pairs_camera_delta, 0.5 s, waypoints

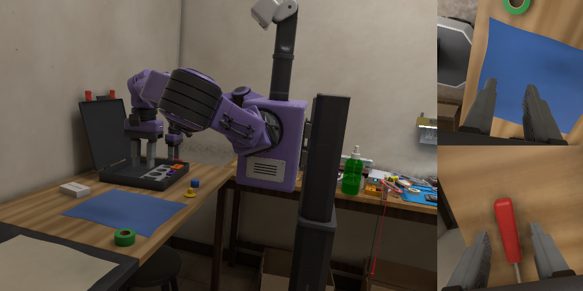R -224 59 1580, -7 98 21, -35 17 -92, 47. L -210 48 881, -7 98 21, -97 -12 22, 33. Base. Camera 1226, 7 -98 -21

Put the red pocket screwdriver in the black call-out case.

R: position x=+0 y=+5 z=+1 rotation rx=-0.4 ry=-0.1 rz=+0.2 grip=-40 | L: position x=+0 y=+0 z=+0
